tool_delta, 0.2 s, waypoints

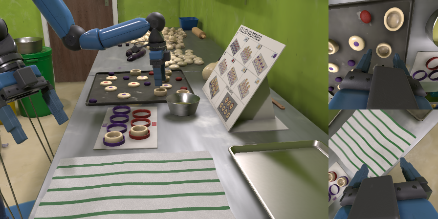R -253 285 635, 48 82 -30, -53 0 -85, 94. L -21 391 1303, 7 100 -1, -18 0 -98, 63. Base. Camera 456, -1 37 93, 100 1 0

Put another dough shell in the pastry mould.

R500500500 L501502509 B500500500
